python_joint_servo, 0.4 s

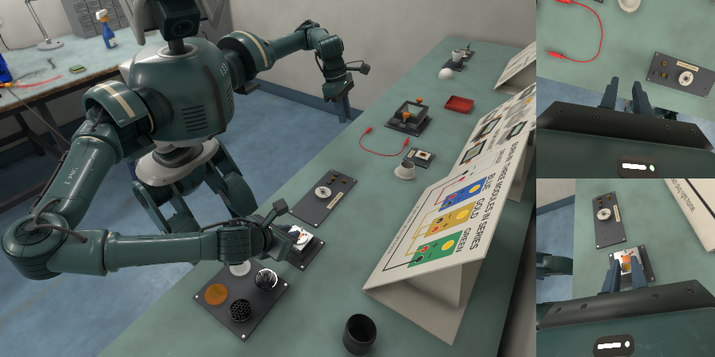R joints 82 57 -96 106 -52 42 -61, 449 -99 89, 4 80 -60, 100 -6 0, 18. L joints 59 88 -45 138 -97 89 52, 353 331 159, 34 3 -94, 6 -100 -1, 25. Torso joints 325. Base. Camera 714 -489 671, -48 58 -66, 79 62 -3
right.servo_j([1.439, 0.988, -1.679, 1.844, -0.909, 0.737, -1.066])
right.gripper.move(0.018)
left.servo_j([1.021, 1.535, -0.782, 2.404, -1.688, 1.546, 0.915])
left.gripper.move(0.025)
torso.move(0.325)
base.move(0.000, 0.000, 0.000)

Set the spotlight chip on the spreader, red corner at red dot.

right.servo_j([1.385, 0.979, -1.642, 1.800, -0.847, 0.775, -1.176])
right.gripper.move(0.014)
